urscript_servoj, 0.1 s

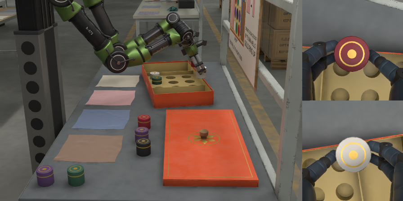R joints -28 30 84 31 -78 102, 653 121 934, 43 7 -90, 17 -99 0, 44, tips 0 -31 145, 12 31 147, -12 31 147. L joints 19 14 107 43 -95 88, 622 319 935, 46 11 -88, 23 -97 0, 44, tips 0 31 145, 12 -30 147, -12 -31 147. Torso joints 600. Base. Camera 656 -1844 1480, -12 93 -34, 99 12 -2
servoj([-0.4847, 0.5184, 1.4592, 0.5397, -1.3634, 1.7756]) # right
rq_move(165) # right
set_thumb([0.000, -0.031, 0.145]) # right
set_index([0.012, 0.031, 0.147]) # right
set_middle([-0.012, 0.031, 0.147]) # right
servoj([0.3260, 0.2529, 1.8592, 0.7461, -1.6592, 1.5395]) # left
rq_move(165) # left
set_thumb([0.000, 0.031, 0.145]) # left
set_index([0.012, -0.030, 0.147]) # left
set_middle([-0.012, -0.031, 0.147]) # left
set_torso([0.600])
set_base([0.000, 0.000, 0.0000])

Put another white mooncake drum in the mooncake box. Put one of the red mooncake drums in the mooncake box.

servoj([-0.5557, 0.4791, 1.4807, 0.5033, -1.3159, 1.8249]) # right
rq_move(195) # right
set_thumb([0.000, -0.017, 0.142]) # right
set_index([0.012, 0.017, 0.144]) # right
set_middle([-0.012, 0.018, 0.144]) # right
servoj([0.3615, 0.1623, 1.9411, 0.7509, -1.6705, 1.5203]) # left
rq_move(195) # left
set_thumb([0.000, 0.015, 0.141]) # left
set_index([0.012, -0.017, 0.144]) # left
set_middle([-0.012, -0.018, 0.144]) # left
set_base([0.000, 0.000, 0.0001])
